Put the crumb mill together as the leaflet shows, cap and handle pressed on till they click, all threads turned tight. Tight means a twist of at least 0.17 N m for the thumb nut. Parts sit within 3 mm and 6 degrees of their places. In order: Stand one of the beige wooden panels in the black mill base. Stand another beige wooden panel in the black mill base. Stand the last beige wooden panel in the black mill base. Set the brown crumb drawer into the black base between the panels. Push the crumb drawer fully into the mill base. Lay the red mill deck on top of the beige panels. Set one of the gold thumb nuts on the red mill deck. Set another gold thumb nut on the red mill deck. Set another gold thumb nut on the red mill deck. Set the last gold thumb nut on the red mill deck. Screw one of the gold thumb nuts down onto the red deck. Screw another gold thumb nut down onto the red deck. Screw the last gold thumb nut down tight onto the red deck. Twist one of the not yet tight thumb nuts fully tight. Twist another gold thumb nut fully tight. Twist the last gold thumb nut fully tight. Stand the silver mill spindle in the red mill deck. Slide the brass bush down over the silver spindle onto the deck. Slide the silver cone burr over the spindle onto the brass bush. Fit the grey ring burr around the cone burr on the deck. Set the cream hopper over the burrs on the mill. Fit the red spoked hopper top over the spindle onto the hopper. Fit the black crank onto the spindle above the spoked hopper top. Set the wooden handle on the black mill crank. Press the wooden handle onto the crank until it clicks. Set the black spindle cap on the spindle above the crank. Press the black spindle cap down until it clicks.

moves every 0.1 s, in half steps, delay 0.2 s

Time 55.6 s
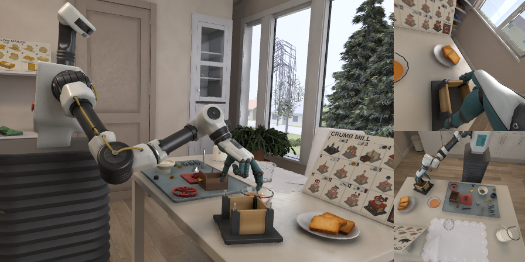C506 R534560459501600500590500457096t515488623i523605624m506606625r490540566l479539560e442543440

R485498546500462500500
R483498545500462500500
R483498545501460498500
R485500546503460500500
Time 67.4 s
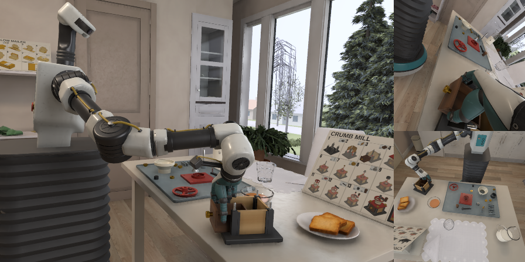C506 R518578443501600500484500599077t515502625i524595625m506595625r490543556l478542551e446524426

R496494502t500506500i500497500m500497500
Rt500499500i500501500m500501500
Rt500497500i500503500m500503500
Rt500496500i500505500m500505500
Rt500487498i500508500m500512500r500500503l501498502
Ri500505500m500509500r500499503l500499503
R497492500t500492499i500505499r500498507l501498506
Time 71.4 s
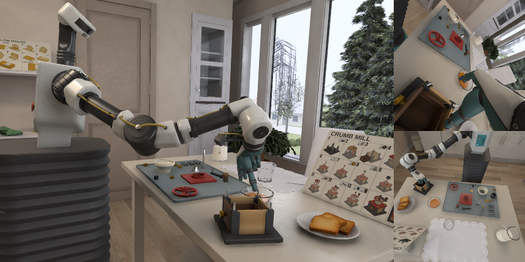C506 R541561462520598503483500599096t515488623i524604625m507607625r490540566l479539560e461524446

B493506511
B483513529
B474521545
R488488504 B470524550
B472522546
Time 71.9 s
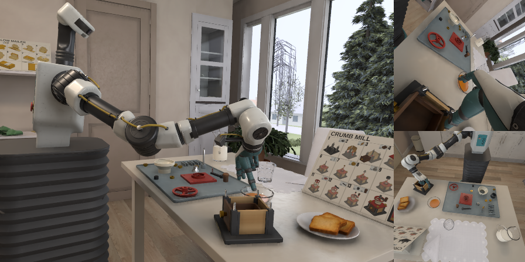C506 R540562469520598505479499598096t515488623i524604625m507606625r490540566l479539560e459524450

B480516533
hold
hold
hold
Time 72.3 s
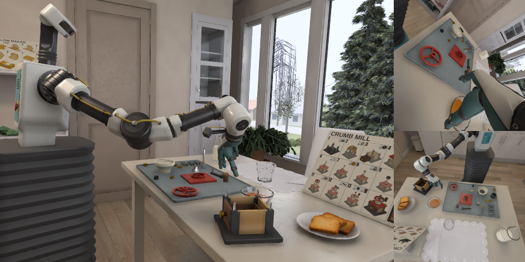C506 R527560496520598507466500594096t515488623i524604625m507607625r490540566l479539560e452524466

hold
hold
hold
hold
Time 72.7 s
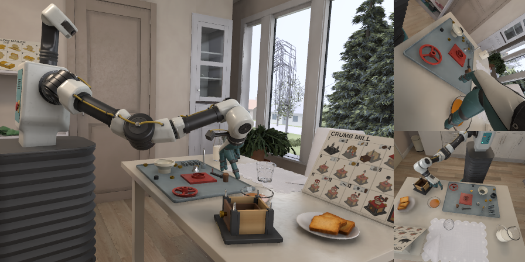C506 R530562495519598507467500594096t515488623i524604625m507607625r490540566l479539560e453523467

hold
hold
hold
R495496504t500501500i500499500m500499500
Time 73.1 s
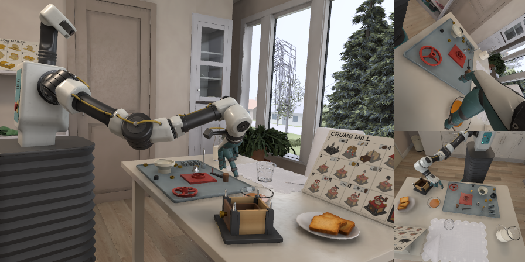C506 R529561495520598507466500594096t515488623i524604625m507607625r490540566l479539560e452524466

R486500524499506502500t500505501i500497500m500495500
R476506549499514504500
R467512572499520504500t500504501i500503499m499500500
R462514586498526506500t500507502i500503499m500499500r500500499l500500499
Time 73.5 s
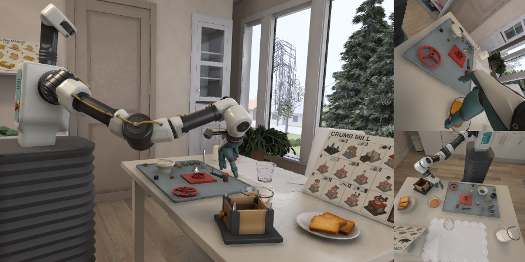C506 R528561497519598506468500595096t516489623i523600626m507605625r490540566l479539560e452525466

R459518593499528509500t500501500i501507498m500498500r500501500l500499500
R460518596500528507500r500501500
R460518596500526507500r500500501
R460518596500528507500t500498500i500502499
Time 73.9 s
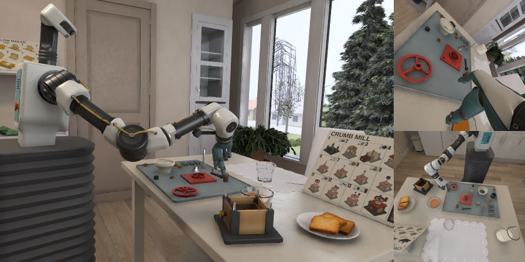C506 R521565514515599502485500599089t515496625i523598627m506602625r490540565l479539559e447534467

R460518596500528507500l500501500
R458518595501528508500
R461516595501528508500
R461518595501526508500
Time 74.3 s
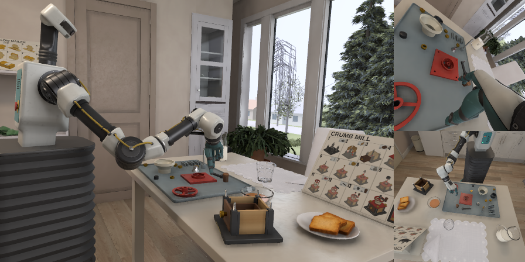C506 R514569532510599499503500600093t515493624i524601626m506601625r490540566l478538560e441545479

R462516593503526507500
R461516587501526506500
R468512570501520506500
R475508553502514504500
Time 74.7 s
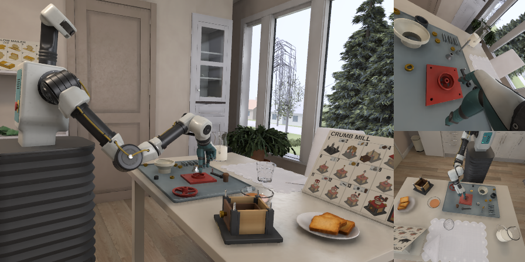C506 R505574554503600499525500597092t515493625i524599626m506601625r490540566l478539560e434553496

R488502528502508501500
hold
hold
hold
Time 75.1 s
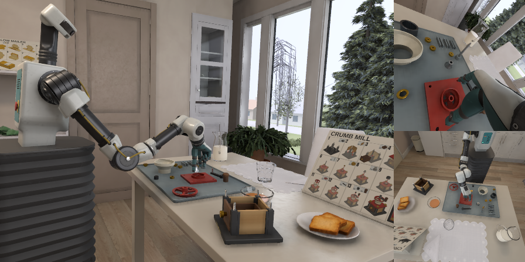C506 R500577566500600500536500593092t515493625i524599626m506601625r490540566l478539560e428556507

hold
hold
R497498500
R500498500
hold
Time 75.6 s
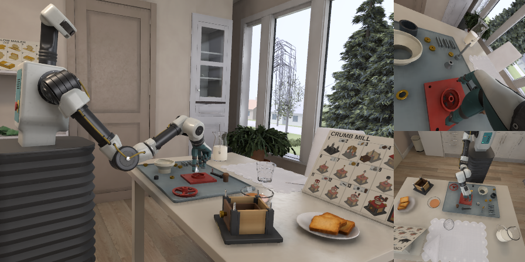C506 R500577566500600500536500593092t515493625i524599626m506601625r490540566l478539560e428555507

hold
hold
R497510500t500504500i500500499m500495500
R496522499i500500499
R496532499i500501499m500495500
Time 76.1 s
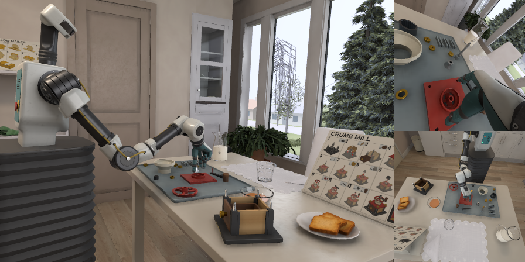C506 R500577566500600500536500593091t515493625i524599626m506601625r490540566l478539560e428555507

R497532500t500503499i500503498m500495500
R497526500t500504500i500504498m500495500
R497514500t500504500i501504498m500495500
R497504500t500505500i501509498m500495500
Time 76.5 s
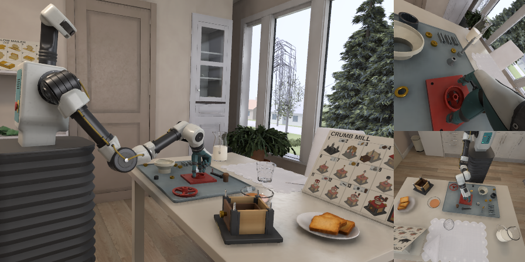C506 R500584566500600500536500593081t515498624i523595627m506594625r490540566l478539560e426557507

Rt500505500m500495500
Rt500504500m500495500
Rt500505500m500495500
Rm500495500
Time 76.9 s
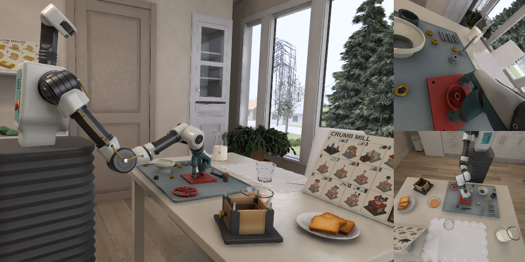C506 R500586566500600500536500593075t515504624i524601626m506588625r490540566l478539560e426557507

Rt500504500m500495500
Rt499504500m500501500
Rt500506500i500499500m500497499r500500499
Rt501520498i499492502m500490498r500500497l501500498
Rt502533495i499485503m500483496
Rt502535493i499487502m500481496r500500497l501500497
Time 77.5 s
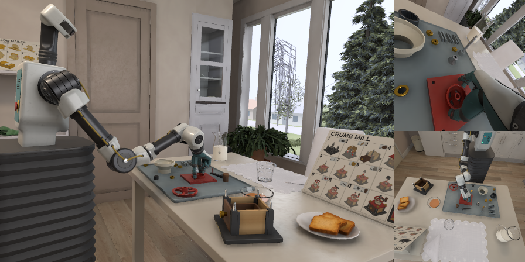C506 R500586566500600500536500593070t515508624i524601626m506585625r490540566l478539560e426557507

Rt502535492i500491501m499478495r500500497
R498494503t501535492i500496500m499476495r500500497l501500498
Ri500497500r500500497l501500498
Rm500476494r500500497l500500498
